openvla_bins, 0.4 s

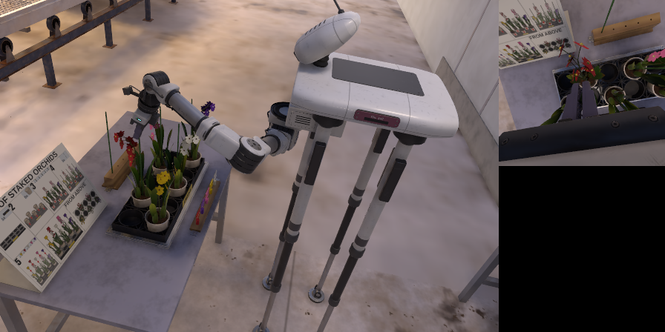R -387 -109 1308, -44 67 60, 19 -58 79, 4. Base. Camera 1107, 13 -78 -61

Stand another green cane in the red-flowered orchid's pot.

126 138 136 128 128 128 0 128 128 128
